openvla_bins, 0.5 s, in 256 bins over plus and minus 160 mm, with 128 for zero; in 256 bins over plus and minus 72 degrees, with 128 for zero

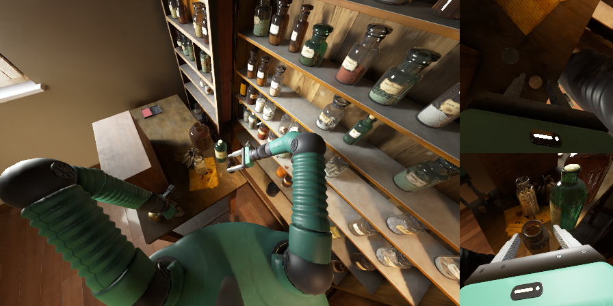R 2 58 905, -81 30 50, 3 -83 56, 83. L -271 294 800, 14 43 89, 71 58 -39, 54. Base. Camera 847, 0 -56 -83

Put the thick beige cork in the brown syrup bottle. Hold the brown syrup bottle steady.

127 132 134 128 128 129 118 128 129 130 128 128 128 45 128 128 128
